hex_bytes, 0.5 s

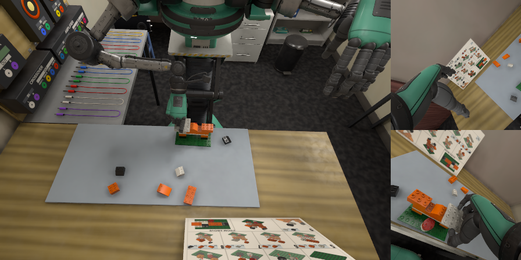R -34 636 422, 2 100 -3, -7 -3 -100, 37, tips 15 11 112, 15 81 112, 6 45 63, -10 43 56, -22 41 51. L 288 253 308, 0 100 0, 28 0 96, 96, tips 15 12 123, 21 -106 124, 4 -106 125, -13 -107 122, -28 -104 102. Base. Camera 739, 2 85 53, 100 -3 0

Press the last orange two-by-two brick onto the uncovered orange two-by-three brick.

6989B05B27FB7F0A949658007F68127FC80E81480080084E8047F68217FB7F0836800800800800800800000800800800800800800800800800800800800800800800800800800
